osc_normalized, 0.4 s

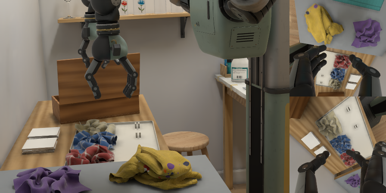R 487 -153 280, 1 0 -100, -80 60 -1, 44, tips 0 -32 145, 23 98 133, 0 30 147, -23 102 129. L 499 310 270, -1 1 -100, 100 -2 -1, 60, tips 0 40 145, 23 -38 147, 0 -38 147, -23 -38 147. Base. Camera 665 1471 511, -21 -95 -22, -97 22 -5

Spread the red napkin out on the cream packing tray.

[-0.006, 0.040, -0.011, -0.001, -0.004, -0.017, 0.29, 0.000, 0.000, 0.000, 0.000, 0.000, 0.000, 0.000, 0.000, 0.000, 0.000, 0.000, 0.000, 0.000, -0.005, -0.003, -0.001, 0.002, 0.021, 0.04, 0.000, 0.000, 0.000, 0.000, 0.000, 0.000, 0.000, 0.000, 0.000, 0.000, 0.000, 0.000, 0.000, 0.000, 0.000]
